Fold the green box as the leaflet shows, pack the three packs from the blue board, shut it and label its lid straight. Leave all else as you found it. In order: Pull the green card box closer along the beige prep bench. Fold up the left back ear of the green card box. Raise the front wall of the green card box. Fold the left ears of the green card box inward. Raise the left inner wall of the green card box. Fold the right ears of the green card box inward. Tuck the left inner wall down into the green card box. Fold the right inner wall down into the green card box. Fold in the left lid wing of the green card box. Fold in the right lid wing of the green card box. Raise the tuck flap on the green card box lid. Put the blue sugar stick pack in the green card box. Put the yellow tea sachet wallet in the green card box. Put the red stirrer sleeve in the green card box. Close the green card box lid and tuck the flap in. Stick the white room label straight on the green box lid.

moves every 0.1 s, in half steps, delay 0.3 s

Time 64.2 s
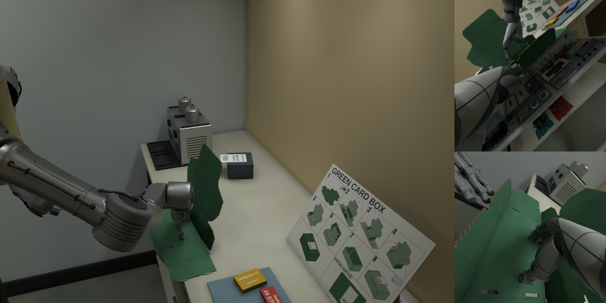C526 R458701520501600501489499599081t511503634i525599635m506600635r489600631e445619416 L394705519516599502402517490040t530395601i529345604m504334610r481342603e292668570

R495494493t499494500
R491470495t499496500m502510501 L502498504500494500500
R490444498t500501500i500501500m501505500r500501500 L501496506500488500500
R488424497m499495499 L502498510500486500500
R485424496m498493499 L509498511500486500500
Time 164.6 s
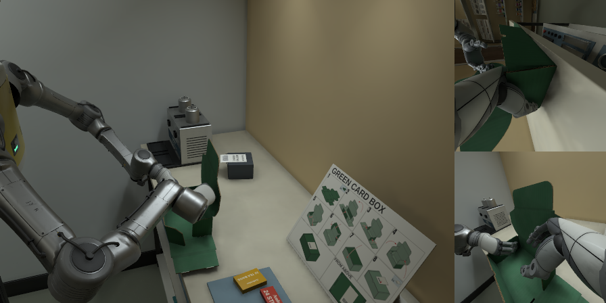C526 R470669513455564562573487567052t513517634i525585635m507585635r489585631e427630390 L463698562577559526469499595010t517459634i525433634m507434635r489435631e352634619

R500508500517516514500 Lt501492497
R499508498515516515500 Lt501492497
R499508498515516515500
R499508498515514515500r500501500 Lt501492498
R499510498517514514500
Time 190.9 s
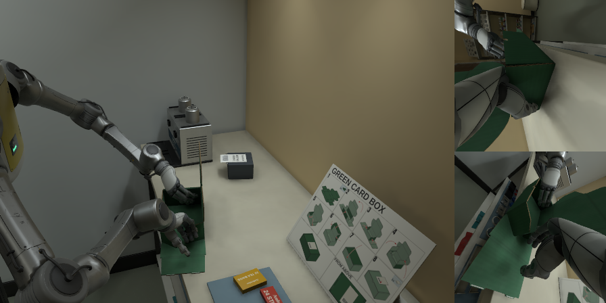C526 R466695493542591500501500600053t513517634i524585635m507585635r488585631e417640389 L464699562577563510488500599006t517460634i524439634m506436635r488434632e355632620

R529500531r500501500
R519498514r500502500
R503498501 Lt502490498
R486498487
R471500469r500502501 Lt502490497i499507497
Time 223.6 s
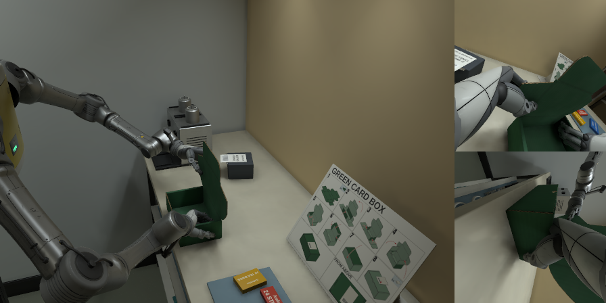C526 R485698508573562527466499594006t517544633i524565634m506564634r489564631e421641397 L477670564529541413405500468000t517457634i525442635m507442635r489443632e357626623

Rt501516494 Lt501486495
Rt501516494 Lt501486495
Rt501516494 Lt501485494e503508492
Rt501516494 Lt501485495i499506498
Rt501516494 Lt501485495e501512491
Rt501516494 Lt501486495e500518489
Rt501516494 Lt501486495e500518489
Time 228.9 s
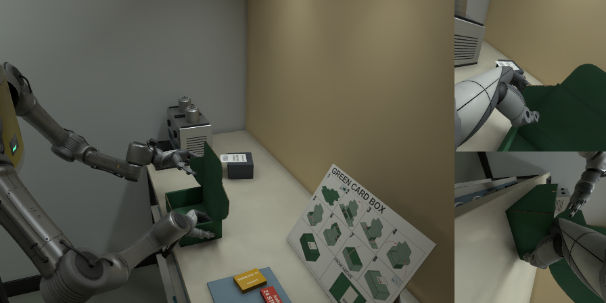C526 R485698508573562527465499594006t518544633i524566634m506565634r489565631e422641397 L471668566575541448443500418049t513481634i525415635m506417635r489416631e338656602

Rt501516494 L499480583502528506500t498510500i500490500m500490500r500489500
Rt501516494 L548502577506528508500i500494500
Rt501516494 L566510563506524508500i500498500
Rt501516493 L552506545505516507500
Rt501516494 L526502526504508505500
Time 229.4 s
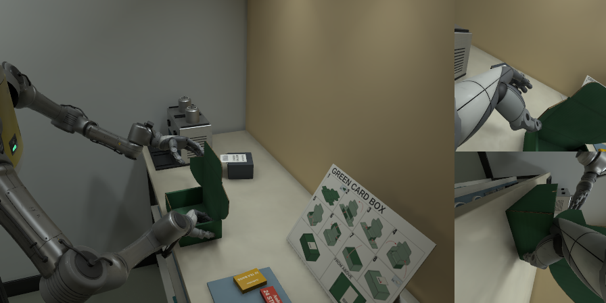C526 R485698508573562527466499594006t517544633i524566634m506565634r489565631e422641397 L469664583557544430423499436081t511497634i525399635m506401635r489399631e337634624

Rt501516494 L508500509
Rt501516494
Rt501516494
Rt501516494 L500500496t500498500i500502500m500502500r500502500
Rt501516494 L498500470t501495500i500505500m500505500r500506500
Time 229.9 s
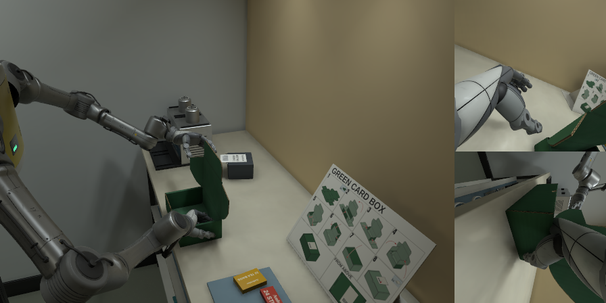C526 R485698508573562527465499594006t517544633i524565634m506565634r489565631e422641397 L475665590550547427418498443083t511499634i525399635m506400635r489399631e345625628

Rt501516493 L496500445498498501500i500505500m500505500
Rt501516493 L501500443t501495500i500505500m500505500r500506500
Rt501516494 L509500455t501495500i500505500m500505500r500506500
Rt501516494 L502500460501504502500t501495500i500505500m500505500r500505500
Rt501516494 L490500456501508502500t501495500i500505500m500505500r500505500
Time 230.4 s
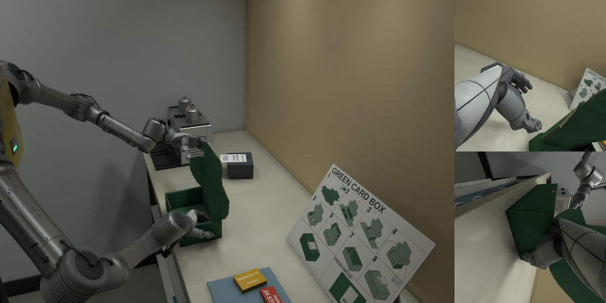C526 R485698508573562527465499594006t518544633i524566634m506565634r489565631e422641397 L475665581550547427419497442073t511494634i525404635m506405635r489405631e346628626

Rt501516494 L487500454500514500500t501495500i500505500m500505500r500505500
Rt501516494 L489500450500520500500t501496500i500505500m500505500r500505500
Rt501516494 L498498451500522500500t501496500i500505500m500505500r500505500
Rt501516494 L505500452500520500500t501496500i500505500m500505500r500505500
Rt501516494 L513500455500518500500i500505500m500505500r500505500
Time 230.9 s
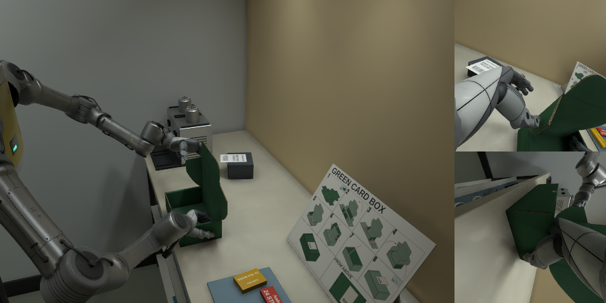C526 R485698508573562528465499594005t518544633i524566634m506565634r489565631e422641397 L473665570543547423413497450055t513485634i525412635m506413635r489414631e349628625

Rt501516494 L519502457500516500500t500497500i500505500m500504500r500505500
Rt501516494 L522502465500512500500t500497500i500505500m500504500r500505500
Rt501516494 L522502471501510502500t500497500i500505500m500504500r500505500
Rt501516494 L521504473t500497500i500505500m500504500r500504500
Rt501516494 L518506477500502500500t500502500i500505500m500504500r500505500
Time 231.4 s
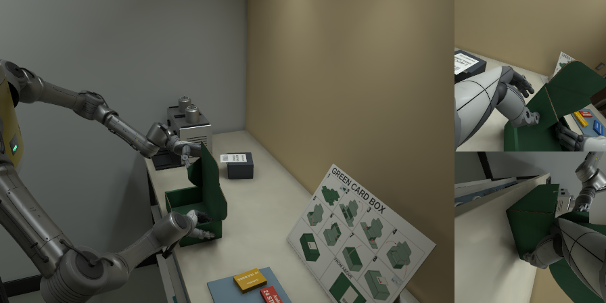C526 R486698508573562528465499594005t518544633i524566634m506565634r489565631e422640397 L476665558530547417407497464043t514480634i525421635m506421635r489422631e358624624

Rt501516494 L511504484i500505500m500504500r500504500
Rt501516494 Li500505500m500504500r500504500
Rt501516494 L501500497i500505500m500504500r500504500
Rt501516494 Li500505500m500504500r500504500
Rt501516494 Li500505500m500504500r500504500
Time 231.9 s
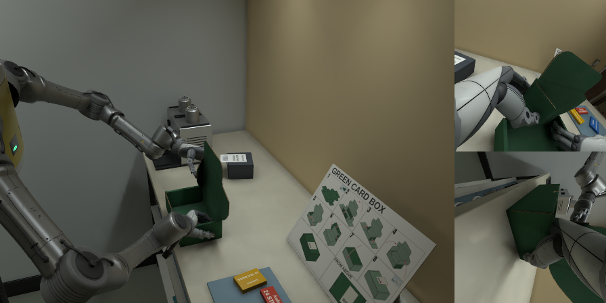C526 R486698508573562528465499594005t518544633i524566634m506565634r489565631e422640397 L479666554527547416406496467037t513481634i525429635m506427635r489429631e363623621

Rt501516494 Li500505500m500504500r500504500
Rt501516494 Li500505500m500504500r500504500
Rt501516494 Li500505500m500504500r500505500
Rt501516493 Li500505500m500504501r500505500
Rt501516493 Li500502500m500504501r500505500
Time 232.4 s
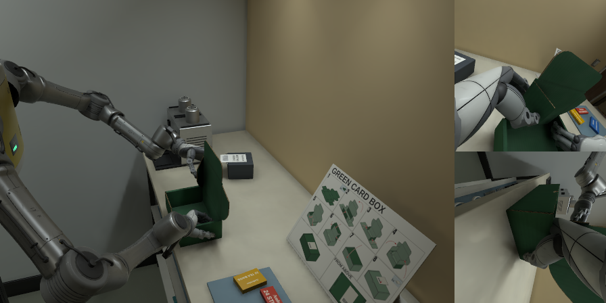C526 R486698508573562528465499594005t518544633i524566634m506565634r489565631e422640397 L479666554528547416406497467030t513481634i525436636m506433635r489435631e363624621

Rt501516494 Li500500499m500505500r500505500
Rt501516494 Lm500506499r499500500
Rt501516494 Lm500506500r500499500
Rt501516494 L502500499t501492500i499502500m500501499r500502499
Rt501516494 Lt502483498i499506498m500502497
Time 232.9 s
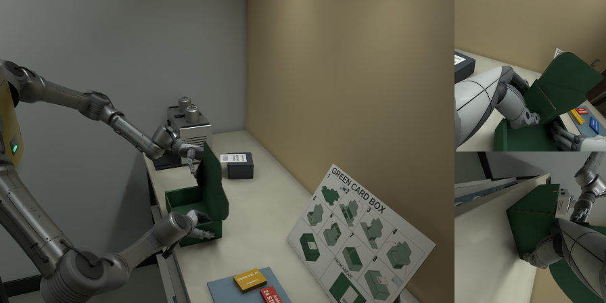C526 R486698508573562528465499594005t518544633i524566634m506565634r489565631e422640397 L479666554528547416406497467027t513482634i525439635m506440636r489440632e363624621

Rt501516494 Lt502476496i498510497m500504497r500503499
Rt501516494 Lt501480496i499510496m500506497r500503499
Rt501516494 Lt500486497i498511496m500509497r500504498
Rt501516494 L501500502t499491498i498510497m499509497r500501500
Rt501516494 Lt498490497i498510497m499509497
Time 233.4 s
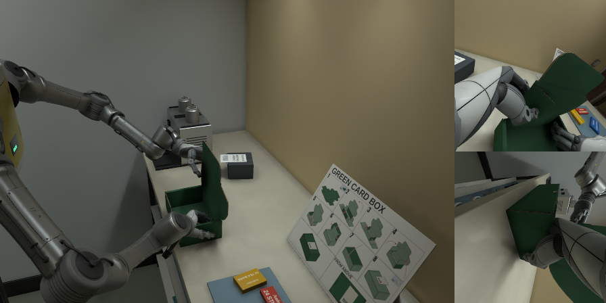C526 R486698508573562528465499594005t518544633i524566634m506565634r489565631e422640397 L480666554528547416406497467005t516466632i524445633m506443634r489442631e363624621

Rt501516493 Lt498488497i499510497m499508498
Rt501516493 Lt498487497i499510497r500501500
Rt501516494 Lt498485496m500508497
Rt501516494 Lt498483495i498510496m500509496
Rt501516494 Lt499488497i498507498m500506498
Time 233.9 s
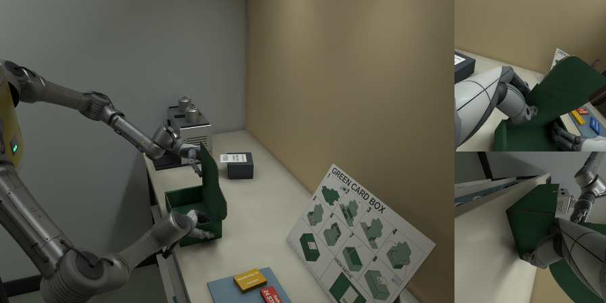C526 R486698508573562528465499594005t518544633i524566634m506565634r489565631e422640397 L480666554528547416406497467003t516467633i524449634m506448635r488444631e363624621

Rt501516494 L499496503t500496499i499502499m499501499
Rt501516494 L496494511t500500499i499499500m499499500r500499500
Rt501516494 L495490518t500500499i500499500r500498500
Rt501516494 L490484528t500501500i500499500m500499500r500498500
Rt501516494 L486476543i500499499m500499499r500498500
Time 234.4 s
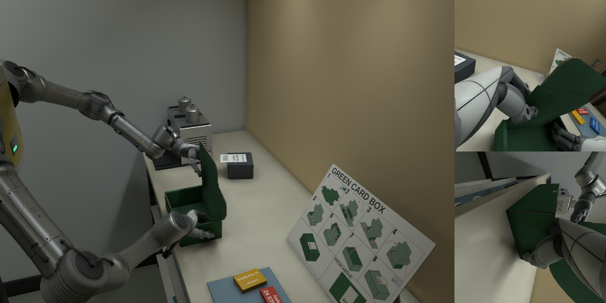C526 R486698508573562528465499594005t518544633i524566634m506565634r489565631e422640397 L479666555528547416406497467005t515469634i524449635m506447636r488444631e363623622

Rt501516493 L483468557t500501500i500497499m500497499r500496500
Rt501516493 L479464563t499504499i500487500m500490499r500490500
Rt501516493 L479466563t499508500i500482501m500485500r500486501
Rt501516494 L485472550t498509500i500482501m500484500r500485501
Rt501516494 L490480533t498510501i500485501m501484501r500487501
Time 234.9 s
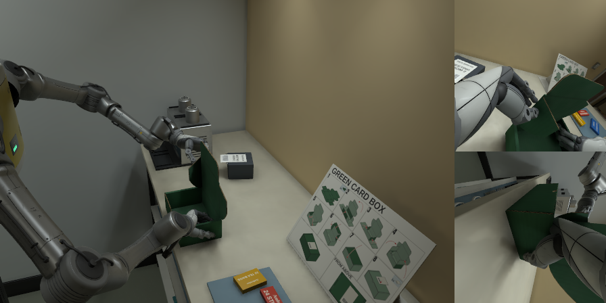C526 R485698508573562528465499594005t518544633i524566634m506565635r489565631e422641397 L475659567528547416406497467014t515472633i524443634m506442635r488438630e358614629

Rt501516494 L496490515t498510501i500488501m501486501r500489500
Rt501516494 Lt499508500i500490500m501489500r500491500
Rt501516494 Lt499504500m500494500
Rt501516494 Lt500501500
Rt501516493 L498502496503500501500t501493500i500503500m500503500r500503500
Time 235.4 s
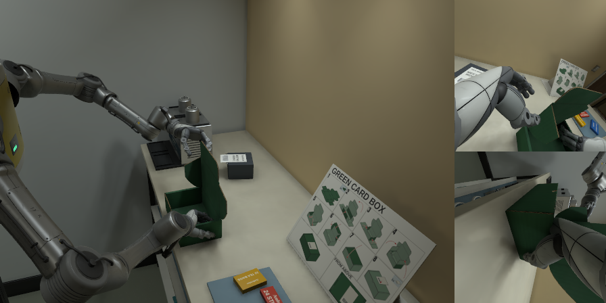C526 R485698508573562528465499594006t518544633i524566634m506565635r489565631e422641397 L473654575528547416406497467053t512487634i524418636m507417636r488417631e354608633

Rt501516493 L485508496508498503500t502489500i500506500m500505500r500505500
Rt501516494 L471514493514496507500t502487500i500505500m500505500r500505500
Rt501516494 L454524489523492512500t501495500i500504500m500505500r500505500e487462516
Rt501516494 L442530488529490516500t501497500i500504500m500505500r500505500e497440519
Rt501516494 L441532484529492518500i500501500m500501500e504436515
